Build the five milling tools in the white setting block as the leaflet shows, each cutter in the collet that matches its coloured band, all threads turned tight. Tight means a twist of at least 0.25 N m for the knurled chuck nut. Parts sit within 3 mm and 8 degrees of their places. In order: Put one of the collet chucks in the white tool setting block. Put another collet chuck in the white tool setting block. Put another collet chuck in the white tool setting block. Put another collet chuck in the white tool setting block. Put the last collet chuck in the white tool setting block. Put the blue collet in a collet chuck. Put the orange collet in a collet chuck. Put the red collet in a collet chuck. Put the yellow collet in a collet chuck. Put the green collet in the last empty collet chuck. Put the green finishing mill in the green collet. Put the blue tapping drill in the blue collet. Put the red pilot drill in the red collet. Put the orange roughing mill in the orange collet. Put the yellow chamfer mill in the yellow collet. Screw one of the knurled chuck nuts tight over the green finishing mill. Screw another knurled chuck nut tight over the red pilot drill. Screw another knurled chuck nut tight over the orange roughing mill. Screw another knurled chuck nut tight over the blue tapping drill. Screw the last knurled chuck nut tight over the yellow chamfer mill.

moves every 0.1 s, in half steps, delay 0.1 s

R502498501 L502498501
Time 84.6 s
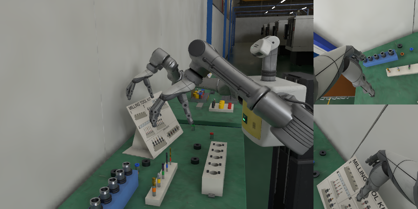C515 R478580602500600500400500492104t509490633i525612635m507613635r489613631e538572676 L513570466500600500600500508104t509510633i525388635m506387635r489387631e590559410

L501498502
L501498504504498501500
L497498510508496502500
L494496515512492503500e498500499
L491496520517490505500e502492501
L488494524523486506500e504494499
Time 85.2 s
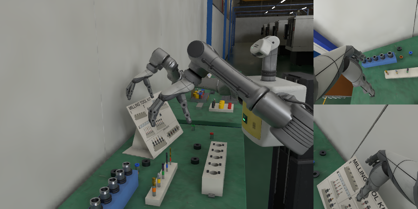C515 R478580602500600500400500492104t509490633i525612635m507613635r489613631e538572675 L511570469498600509599501513104t509510633i525388635m506387635r489387631e590558410

R503498503 L487492528529482508500e502496501
L483490533535480507500e504494499
L480488536540478506500e504492499
L478486538546474506500e506490500
L476482537552472505500e509494498
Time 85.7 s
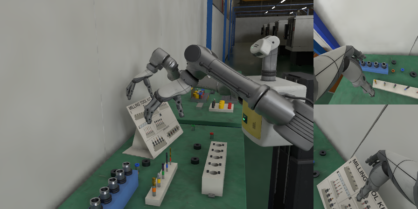C515 R478580602500600500400500492104t509490633i525612635m507613635r489613631e538572676 L505567479488591539595498532104t509510633i525388635m506387635r489387631e592556410

L474476537559470503500e509494498
L474470537566466501500e511488499
L473466532573464498500e513488499
L471460525577462497500e513488499
L469456517584460493500e515488498
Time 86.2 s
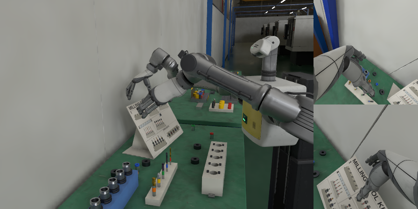C515 R478580602500600500400500492104t509490633i525612635m507613635r489613631e538572676 L496558489470554579581471551104t509510633i525388635m506387635r489387631e596552410

L471450509591460491500e517486498
L473448499597460486500e517490498
L476444490604460482500e517494496
L482440481614462476500e521490497
L495438478628468469500e528488497
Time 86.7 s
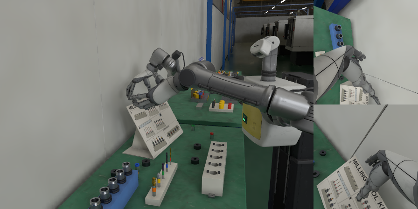C515 R478580602500600500400500492104t509490633i525612635m507613635r489613631e538572676 L487541488441483579555420524104t509510633i525388635m506387635r489387631e602549409

L511440480632476462500e532490496
L523450490618486458500e530492495
L532462502597494459500e523496498
L534472511583500459500e519500497
L530480512574504461500e517498498
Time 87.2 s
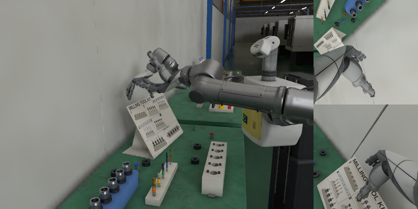C515 R478580602500600500400500492104t509490633i525612635m507613635r489613631e538572676 L492528483418452532523421443104t509510633i525388635m506387635r489387631e610546408

L521486507572502461500
L509492496573494457500
L494498482577488452500
L479504470581480449500
L466516456587470444500e487494503
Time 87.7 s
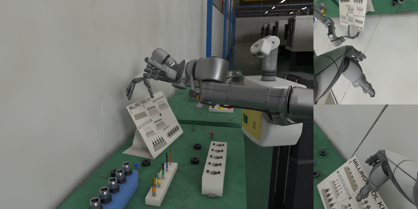C515 R478580602500600500400500492104t509490633i525612635m507613635r489613631e538572676 L491529478402481499506473404104t509510633i525388635m506387635r489387631e613544408

L458528448588462440500
L456546445587456436500
L464552447586452438500e466488510
L474560456582448439500e468480512
L486562465576448439500e465478514
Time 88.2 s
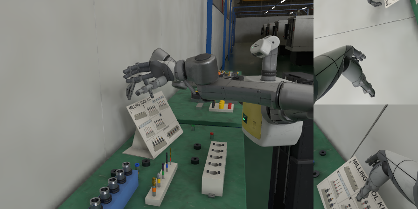C515 R478581602500600500400500492104t509490633i525612635m507613635r489613631e538572676 L481544463418550472548535419104t509510633i525388635m506387635r489387631e607541410

L500562475567448441500e467476514
L511560482558448445500e469476515
L520554489550450451500e473474516
L528548497543454455500e475474516
L531540500534458457500e478476515
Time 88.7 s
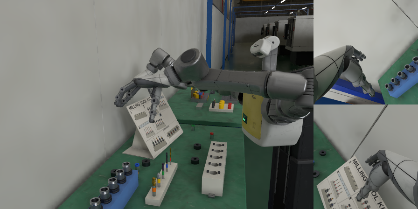C515 R478580602500600500400500492104t509490633i525612635m507613635r489613631e538572676 L485562459465592484591530472104t509510633i525388635m506387635r489387631e602535413

L532532502528462462500e479478515
L532524504523468469500e482480514
L530518506517472473500e487484511
L526514505512478478500e487484511
L519510505508484486500
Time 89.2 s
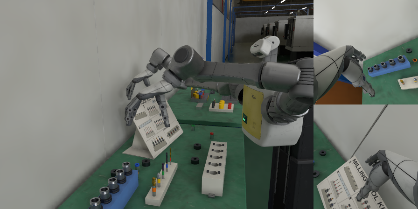C515 R478581602500600500400500492104t509490633i525612635m507613635r489613631e538572676 L494570460495600498600505503104t509510633i525388635m506387635r489387631e599530416

L514504504504490491500
L510500503502496494500
L506498502
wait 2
L502498501
hold
L504496501
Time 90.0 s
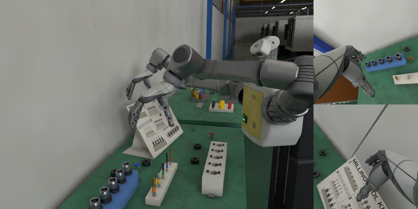C515 R478580602500600500400500492104t509490633i525612635m507613635r489613631e538572676 L496571461500600500600500508104t509510633i525388635m506387635r489387631e599529417

hold
hold
hold
R502486525500506500500 L502488501
R502474554500512500500 L502480501
R504466582500516500500e540468545 L503484503
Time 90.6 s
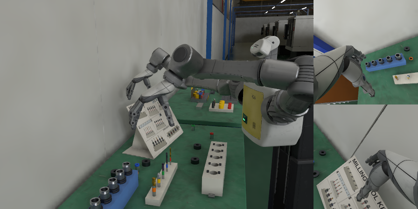C515 R478579605500600500400500494104t509490633i525612635m507613635r489613631e540571678 L496569460500600500600500508104t509510633i525388635m506387635r489387631e599529417

R506466597500518500500e554456555
R512474606500522500500e562462557
R515486609500524500500
R519494610500524500500 L502498501
R523498609500522500500
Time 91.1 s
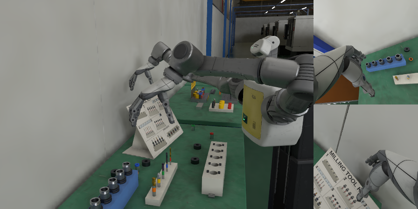C515 R480573632500600500401500513104t509490633i525612635m507613635r489613631e557563693 L496568461500600500600500508104t509510633i525388635m506387635r489387631e599529417

R528498608502522501500
R533498606502524501500
R539498605502524501500
R544498602500524500500
R548498601500524500500
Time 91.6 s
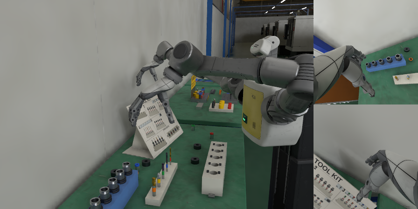C515 R488573660500600500406500534104t509490633i525612635m507613635r489613631e580556705 L496568461500600500600500508104t509510633i525388635m506387635r489387631e599529417

R553498598502524501500
R558496596502524501500
R561496592500524500500
R566496589500524500500e607410476
R569498586502524501500e597418467
